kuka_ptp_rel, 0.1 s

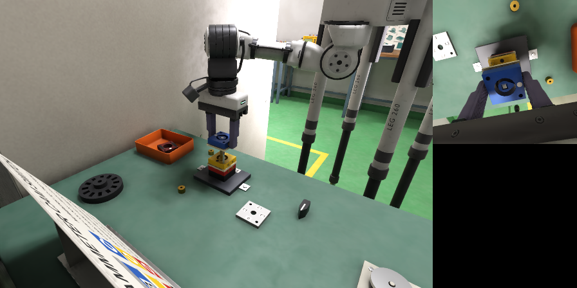R joints 52 95 -81 114 -82 96 -140, 680 44 117, 0 0 -100, 39 -92 0, 55. Torso joints 633. Base. Camera 945 510 390, -41 -78 -47, -88 48 -1

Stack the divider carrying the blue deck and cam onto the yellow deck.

PTP_REL {A1 0.18, A2 -0.19, A3 -0.27, A4 0.25, A5 -0.26, A6 -0.19, A7 0.02}
GRIP(44.8)
